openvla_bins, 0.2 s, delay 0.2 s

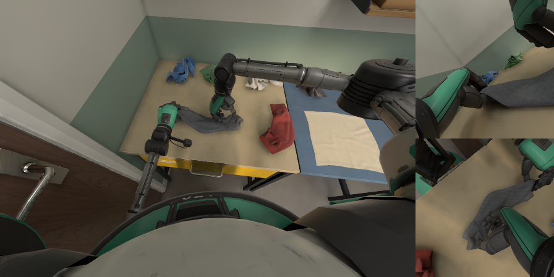R 87 -91 587, 60 34 72, -80 33 51, 35, tips 15 22 124, 21 72 125, 4 72 125, -13 73 122, -28 75 109. L -135 -122 633, 8 -29 95, -9 95 29, 0, tips 17 -42 123, 21 -58 125, 4 -55 125, -13 -51 122, -28 -53 109. Base. Head -8 57. Camera 1321, 1 -47 -88

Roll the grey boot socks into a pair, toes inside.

130 128 128 127 108 139 111 127 127 128 128 129 128 128 129 128 128 129 128 128 129 128 128 128 128 128 128 128 0 128 128 128 128 128 128 128 128 128 128 128 128 128 128 128 128 128 128 128 128
